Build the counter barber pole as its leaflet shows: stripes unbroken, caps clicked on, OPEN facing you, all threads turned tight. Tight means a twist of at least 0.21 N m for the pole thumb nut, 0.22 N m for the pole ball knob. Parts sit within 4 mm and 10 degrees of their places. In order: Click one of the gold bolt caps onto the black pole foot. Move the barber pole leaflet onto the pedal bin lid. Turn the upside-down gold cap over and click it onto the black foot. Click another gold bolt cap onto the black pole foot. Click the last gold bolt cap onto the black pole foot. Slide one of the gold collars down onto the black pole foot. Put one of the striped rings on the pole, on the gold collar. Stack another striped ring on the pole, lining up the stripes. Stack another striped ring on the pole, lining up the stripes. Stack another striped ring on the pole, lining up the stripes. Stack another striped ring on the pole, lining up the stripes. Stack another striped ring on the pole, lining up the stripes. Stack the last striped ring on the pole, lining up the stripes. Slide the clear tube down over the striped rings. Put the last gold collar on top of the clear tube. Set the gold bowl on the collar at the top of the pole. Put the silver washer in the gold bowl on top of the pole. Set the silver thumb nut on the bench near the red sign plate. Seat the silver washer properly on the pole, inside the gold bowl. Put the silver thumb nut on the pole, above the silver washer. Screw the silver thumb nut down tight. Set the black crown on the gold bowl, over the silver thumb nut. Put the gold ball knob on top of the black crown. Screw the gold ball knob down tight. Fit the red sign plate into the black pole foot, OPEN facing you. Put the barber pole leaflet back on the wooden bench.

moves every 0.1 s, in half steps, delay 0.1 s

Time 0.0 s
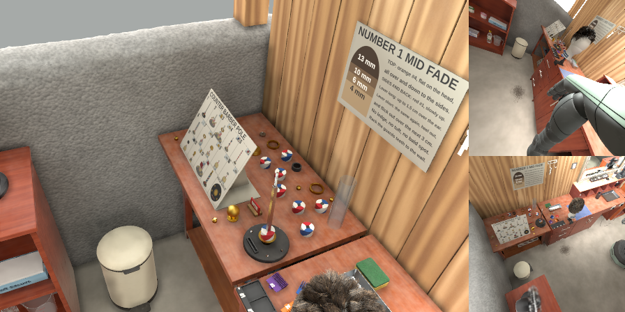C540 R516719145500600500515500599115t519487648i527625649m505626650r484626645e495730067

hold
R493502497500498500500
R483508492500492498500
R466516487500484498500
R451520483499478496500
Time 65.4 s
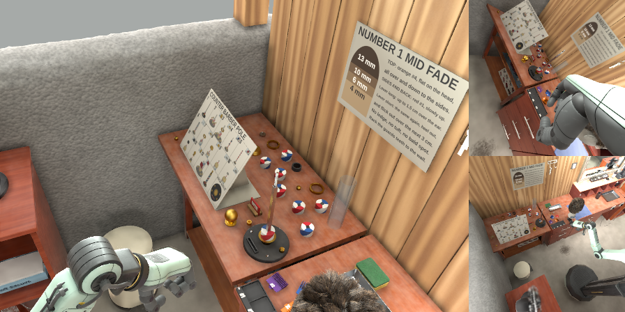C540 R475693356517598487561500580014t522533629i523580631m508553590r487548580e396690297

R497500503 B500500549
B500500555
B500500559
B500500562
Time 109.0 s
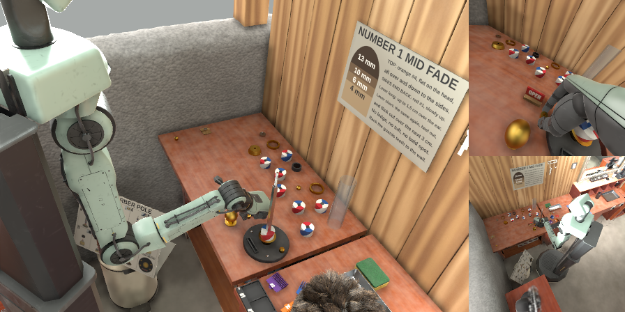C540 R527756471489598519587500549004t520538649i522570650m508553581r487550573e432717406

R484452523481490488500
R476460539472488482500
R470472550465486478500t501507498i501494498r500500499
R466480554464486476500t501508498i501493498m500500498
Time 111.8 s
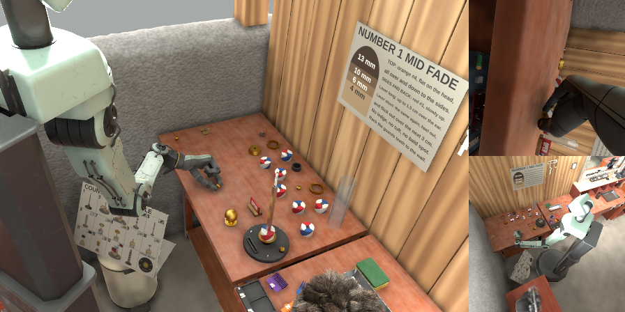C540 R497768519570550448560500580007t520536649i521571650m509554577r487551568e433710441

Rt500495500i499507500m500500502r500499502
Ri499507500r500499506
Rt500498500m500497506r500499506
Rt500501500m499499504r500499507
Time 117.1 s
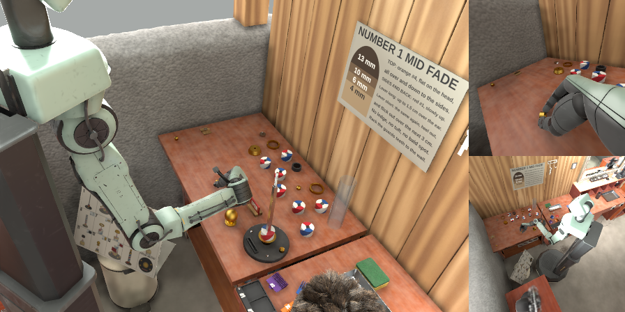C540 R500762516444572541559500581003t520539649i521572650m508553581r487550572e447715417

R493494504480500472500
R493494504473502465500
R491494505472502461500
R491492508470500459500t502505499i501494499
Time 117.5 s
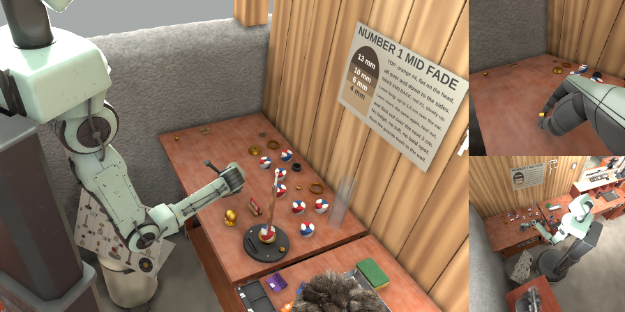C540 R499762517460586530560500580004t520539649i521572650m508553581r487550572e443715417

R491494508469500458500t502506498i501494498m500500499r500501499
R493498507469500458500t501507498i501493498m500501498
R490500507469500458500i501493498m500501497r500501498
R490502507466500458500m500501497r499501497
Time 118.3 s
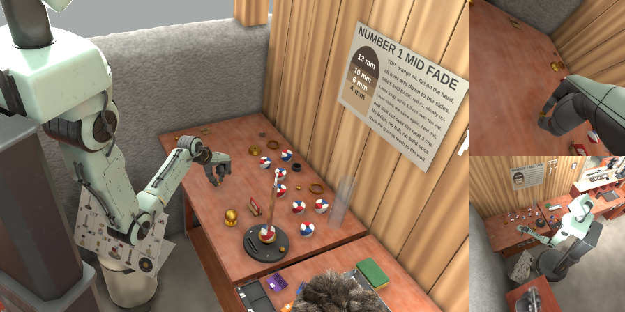C540 R498762518521596484560500580004t521539648i522571650m508554577r486551568e437715422

R491512505469498458500
R493514507469498461500
R494516505476500468500
R496518504484500477500
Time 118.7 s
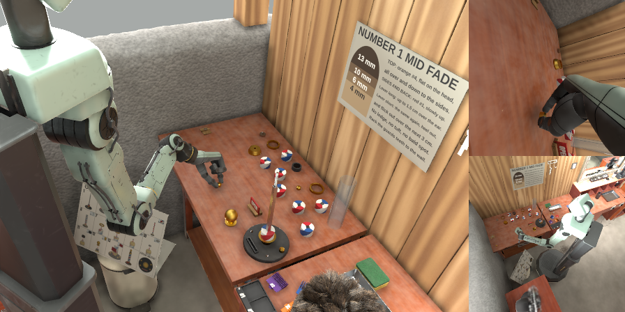C540 R498764518552576462560500580004t521539648i522571650m508554576r486551568e434714431

R497518500491500487500
R501516499
R501510499t501506499i500494498
R500504500t501504499i500496499m500500501r500500501
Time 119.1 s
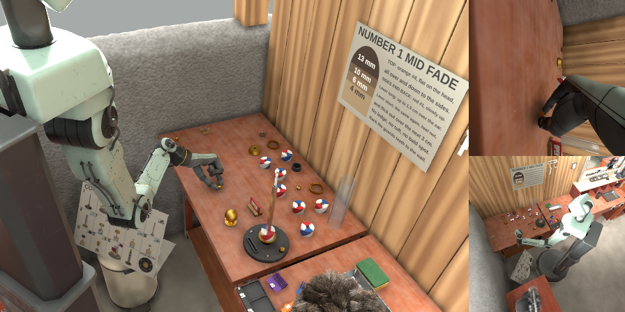C540 R498767518558569457560499580004t521539648i521571650m508554576r486551568e434713433

Rt501504499i500497499m500499503r501499502
Rm500499504r501499503
Rt501503499i500498499m500500502r500499502
Rt500501500i500499500m500501499r499500499
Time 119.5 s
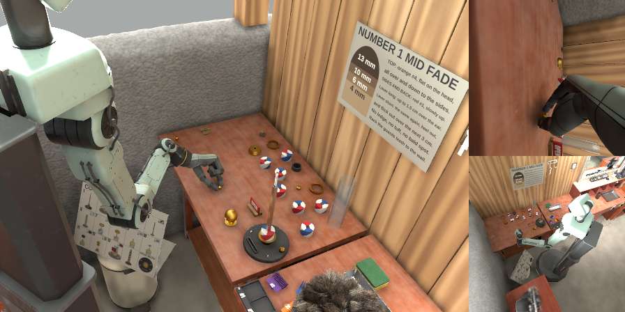C540 R498767518558569457560499580004t520539649i521571650m509553579r487550571e434713433

Rt500499500i500500501m500500498r499501498
Ri500501500m500500498
Rt500499500
Rt500499500i500502500
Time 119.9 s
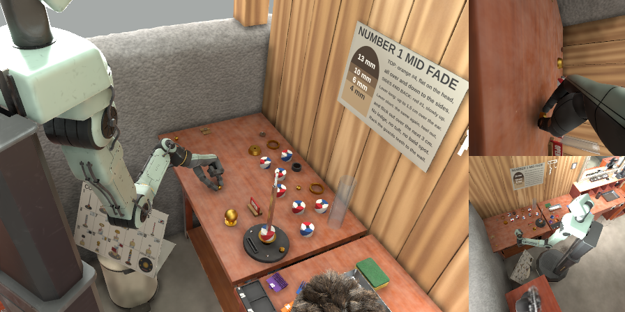C540 R498767518558569457560499580006t520537649i521572651m509553577r486551569e434713433

Rt500497500i499504500
Rt500493500i499509500m500500502r501499503
Rt500491500i499512500m500499506r501499506
Rt500492500i499511500m500499505r501498508
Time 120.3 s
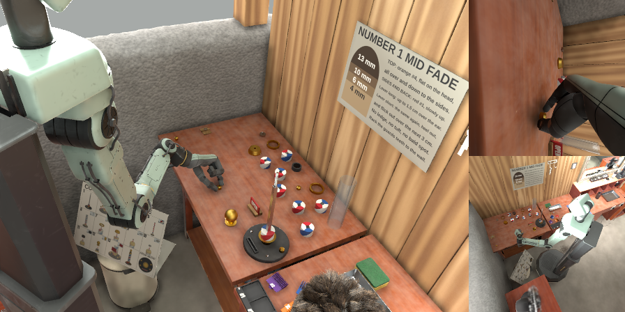C540 R498767518558569457560499580011t520534649i521575650m509553577r486551570e434713433

Ri499507499m500497506r500499506
Rm499498505r500499504
Rt501502500i500501500m499501506r500499503
Rt501507499i501495500m500502503r500500501
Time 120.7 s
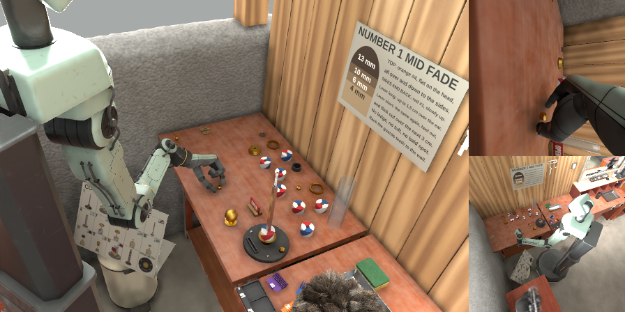C540 R498768518558569457560499580022t519527649i519587649m508550586r487549578e434713433

Rt501510498i501491499m500501498r500500496
Rt501508499m500500496r500500496
Rm500500496r500500496
Rt500502500i500498500m500500496r500500497
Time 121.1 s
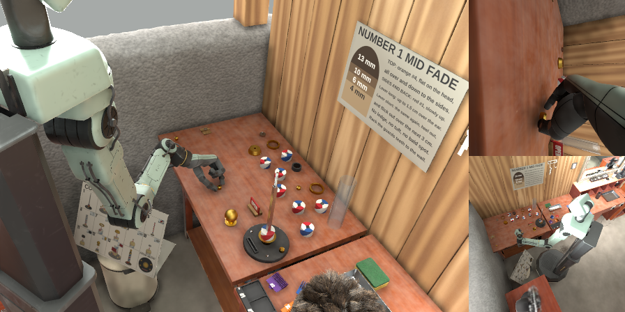C540 R498768518558569457560499580010t520536647i521579649m508552585r487549576e434713433

Rt500502500i500498500m500500496r500500497
Rt499493501i499504501m500500507r500500506
R501500499
R507494493t500494501
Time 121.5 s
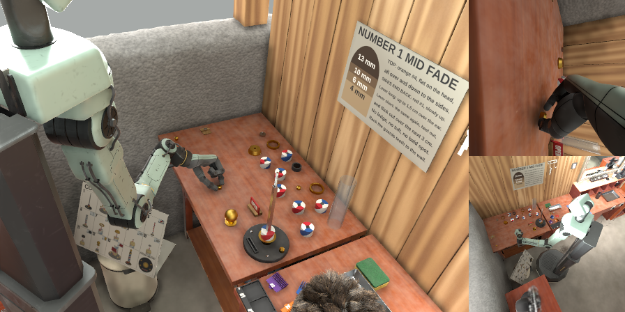C540 R498768518558569457560499580009t520536648i521578649m508551583r487548574e434713433

R516486488
R528476480
R536468474
R535468473
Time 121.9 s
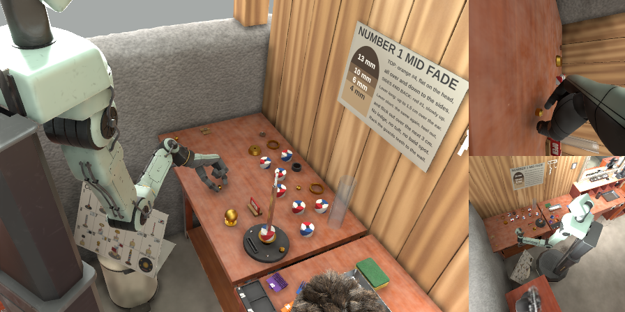C540 R502764515558570457560499580017t519530649i520582649m508552590r487549580e435714429

R532472476
R526478481
R516486488
R507494493
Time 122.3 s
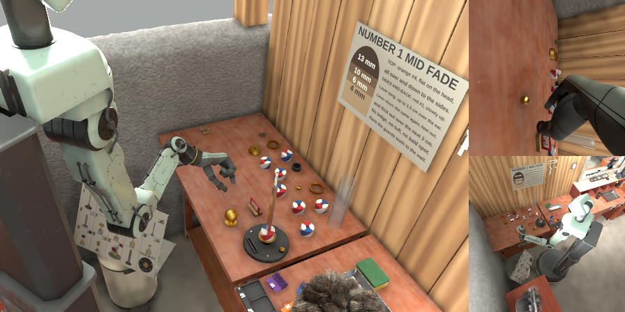C540 R508758510558570458560499580017t519530649i520582649m508552590r487549580e435715426

R501498499
hold
hold
Ri500500501
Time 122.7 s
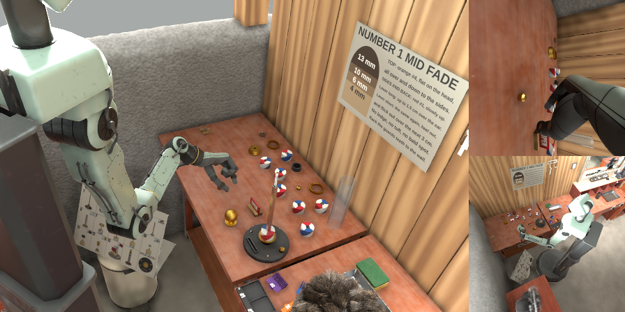C540 R509758509558570457560499580017t519530649i520582649m508552590r487549580e435715425

Rt500496501i499506502
Rt500486502i499517502
Rt500472502i499528501
Rt501468499i500529498
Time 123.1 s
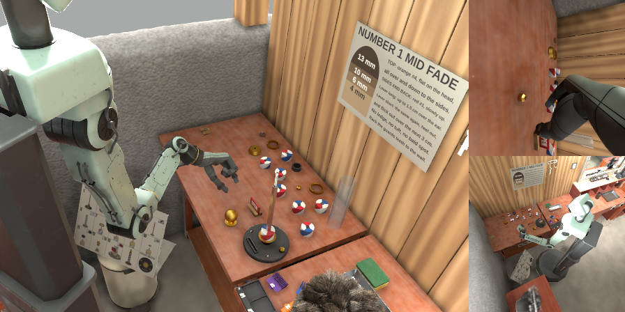C540 R509758509558569457560499580033t519521650i519595652m508552590r487549580e435715425

Rt500472496i501523496
Rt500483497i501513497
hold
Ri500502500
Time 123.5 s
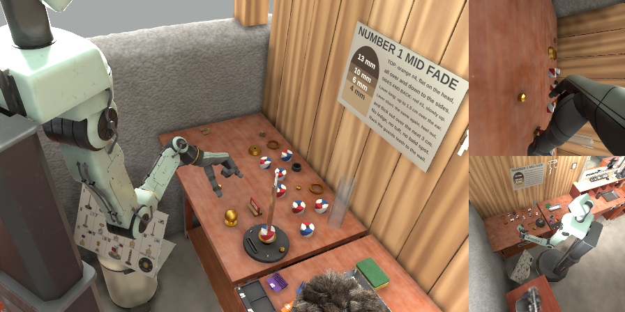C540 R509758510558569457560499580082t519487647i520625649m508552590r487549580e435715425

hold
R500500500503500506500t500508501i500492501
R499500501508500512500t500512501i500490501
R496502501516502520500t500513501i500490500
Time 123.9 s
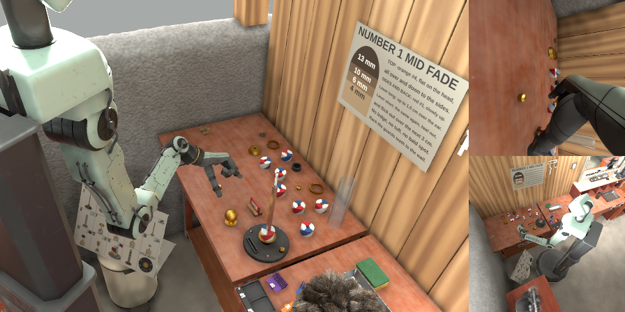C540 R509758510555573459560500580070t520494649i520616651m508552590r487549580e436715425

R494504503523502531500t500511500i500494499
R493506504530502541500t500511500i500494499
R490508504535502547500t500510499i500492500
R490508504538502549500t500510493i500490495
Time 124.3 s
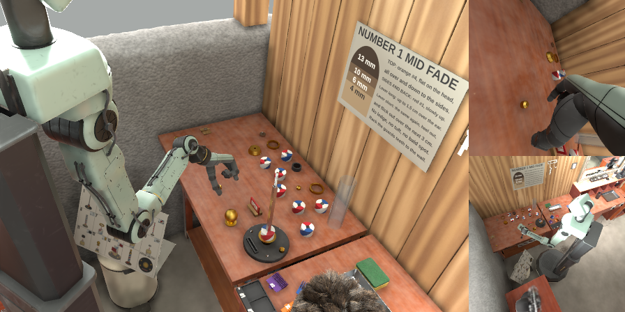C540 R506760511534590473561500579053t520507649i520607650m508552590r487549580e436715422

R491508505538502549500t501511485i500490489
R493508504535502547500t501509483i501491485
R494510503533502541500t501505488i502492486
R494510503527500535500t501506494i502491492
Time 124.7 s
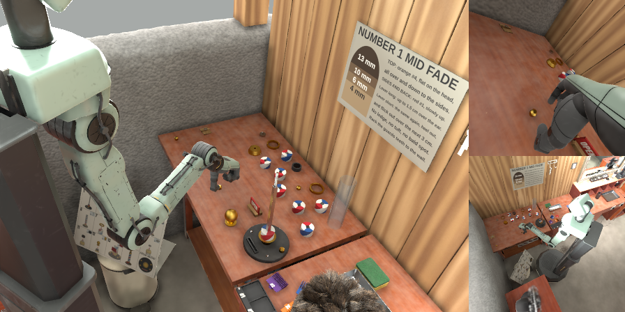C540 R503762514496600503562500578031t521521631i521591634m508552590r487549580e438716417

R496506501519500523500t501507498i502491497
R497504500512502513500t501504499i501497499
R497502500t500501500i500497500
R500500500501500501500i500498500
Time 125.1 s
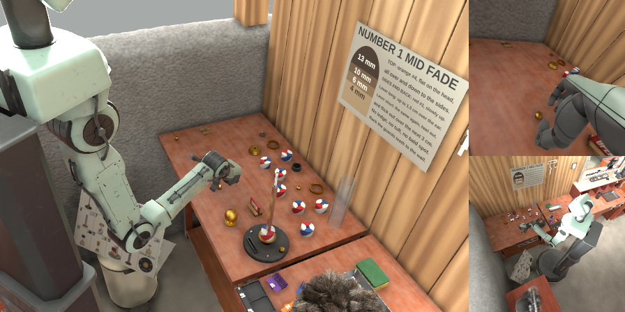C540 R501763514484598512562500578022t522527629i523584631m508552590r487549580e439716416

Rt500502500
Rt500501499i500499499m500500499
R499504501
R497514506t500503500
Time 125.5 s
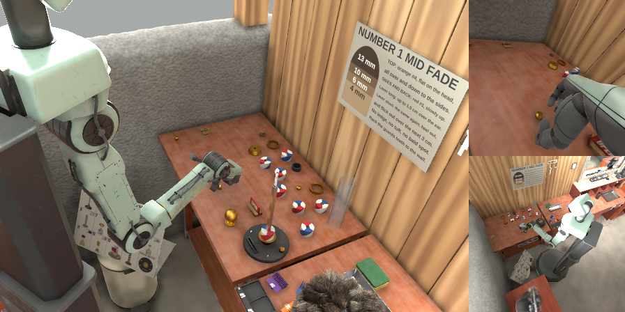C540 R501763514484598513562500578020t522528628i523582630m508552589r487549580e439716416

R495524510t500502500i500498500r500500499
R495530513501500501500t501503499i501496499m500500497r500500496
R497532511t501500500i500501500m500500499r500500499
R497526506t500500501m500500501r500500501
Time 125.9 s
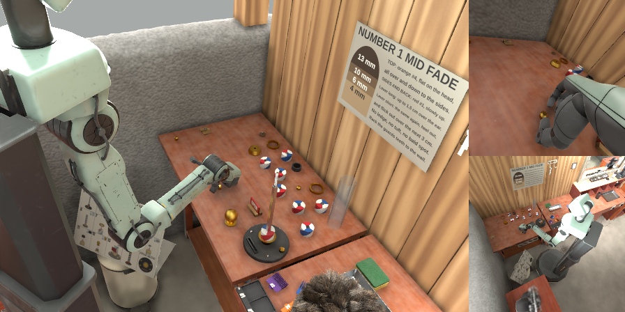C540 R501769517483598513562500578015t522531628i523579629m508552587r487549578e439716417

R497516500
R499508499i500501501
hold
hold
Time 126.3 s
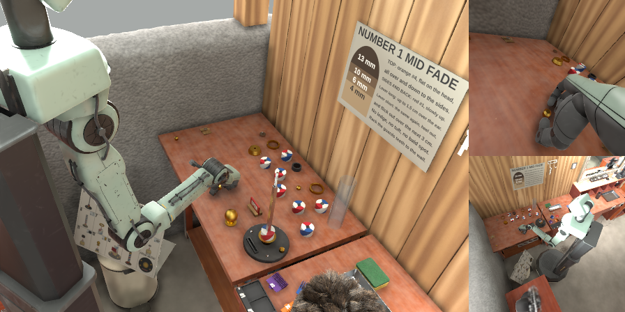C540 R500772517483598513562500578017t522530629i523582630m508552589r487549579e439716417

Rt500503500i500498500
Rt500505500i500495500
Ri500495500
Ri501495500
Ri501495500
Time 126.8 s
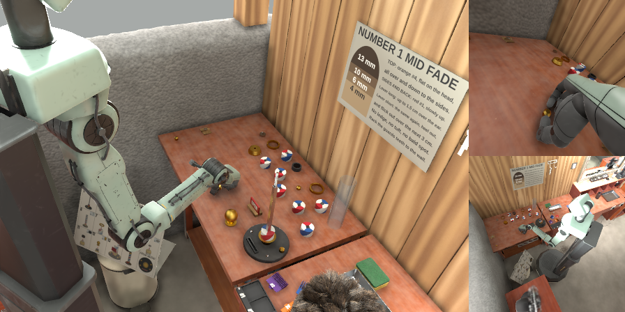C540 R500772517483598513562500578011t522535629i523578631m508552589r487549579e439716417

Rt500501500i501495500
Rt500502500i500495500
Rt500503500i500495500
Rt500504500i500495500
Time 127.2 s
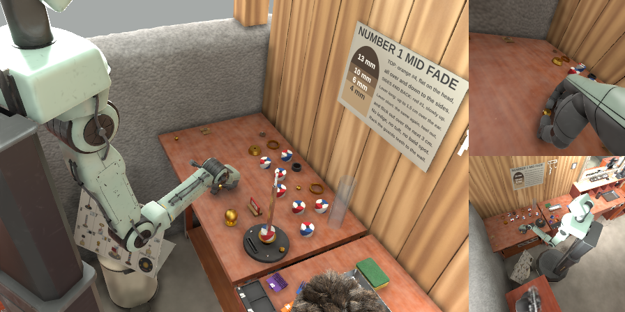C540 R500772517483598513562500578005t522537629i524571631m508552589r487549579e439716417

Rt500500499i500499499
Rt501502498i501497498m500500497r500500497
R500500500m500500496
Rt500505498i500496498m500500496r500500496
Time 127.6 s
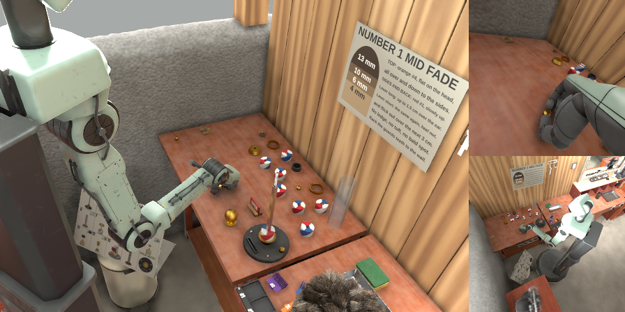C540 R500772517483598513562500578005t523537629i525570631m508552587r487549577e439716417

Rm500500496r500500497
R500498500i501496499m500500496r500500497
R500492500m500500496r500500497
R500484500
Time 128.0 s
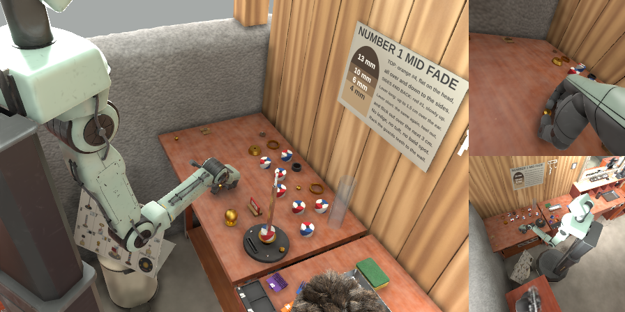C540 R500771517483598513562500578004t522538628i525570631m508552581r487549573e439716417

R500478500m500501497r500501497
R500474500
R500474500
R500478500i500496498m500500499r500501499
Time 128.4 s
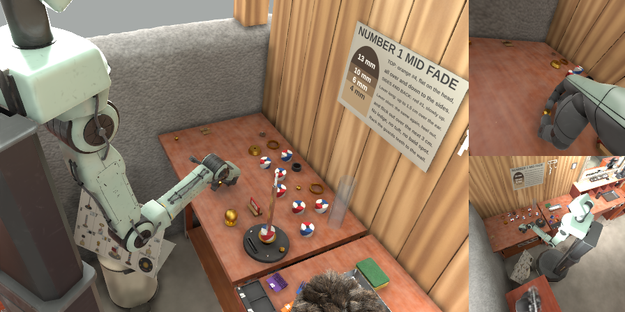C540 R500766517483598513562500578005t522538628i525570631m508553579r487550570e439716417

R500488500
hold
hold
R498496489500496500500
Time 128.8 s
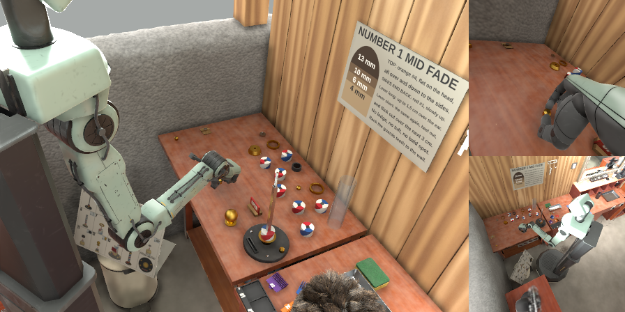C540 R500764517483598513562500578005t522538628i524570631m508553578r487551570e439716417

R495488472500492500500
R498480448500492500500
R501472428
R509466407499506501500
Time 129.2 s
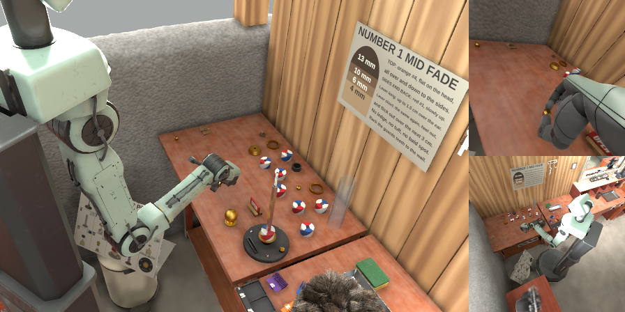C540 R500760506483598513558499581005t522538628i524570631m508553578r487551570e435717411

R515460390499516501500
R520456380499522499500
R524456379497528500500
R527458379499532501500
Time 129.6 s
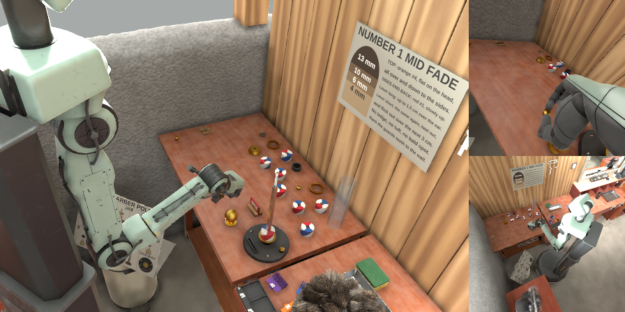C540 R504750481486598516571499571005t522538628i524570631m508553578r487551570e424717402

R528458378499536501500
R533460377497538500500
R537464378497540500500
R548474381496542501500t501503499
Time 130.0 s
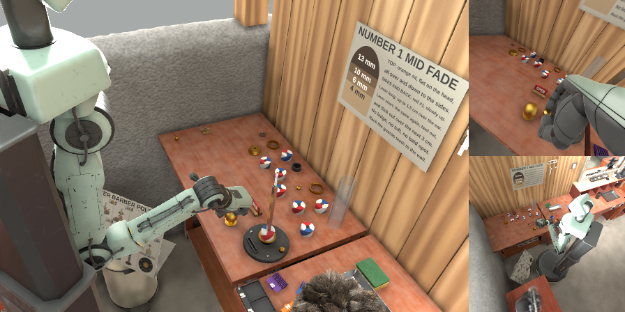C540 R510742457490598519586499552005t522538628i524570631m508553578r487551570e417716400

R561488389496544501500
R580516412497546500500
R594544442497544500500
R596562474497538500500
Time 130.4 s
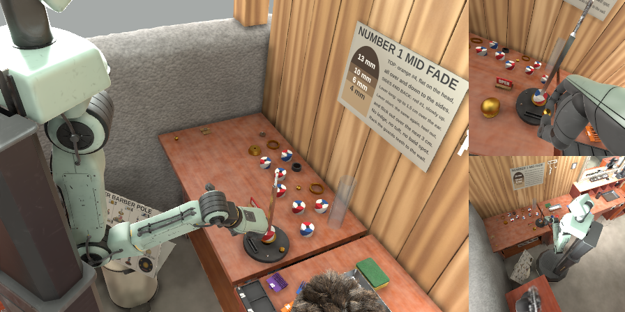C540 R528744435496598522599500517005t522537629i524570631m508553578r487551570e420717404

R586570496496530498500
R561572504497520497500
R532566503497512497500
R513550502
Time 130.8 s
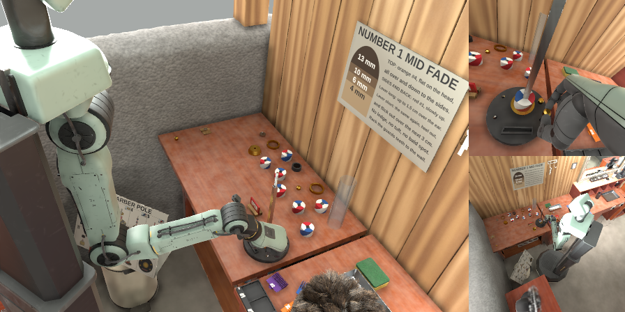C540 R541759435499598521600501501005t522537629i524570631m508553578r487551570e428717405

R504534502
R500518500
R500506500
hold
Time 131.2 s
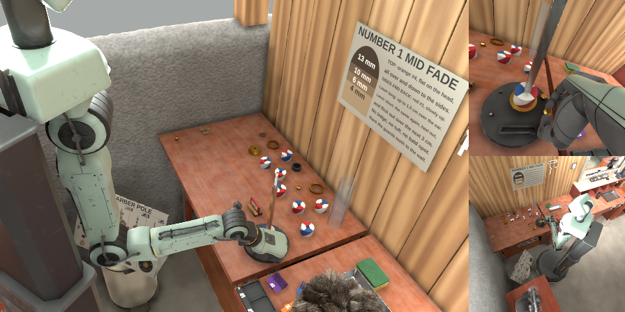C540 R542764435500598520600500501005t522537629i524570631m508553578r487551570e427717405

hold
Rt501504499i501495497
R501504499501502499500t501507498i502492496
R500508497t501509497i502491495m500501499r500501499
R499512499i502491495
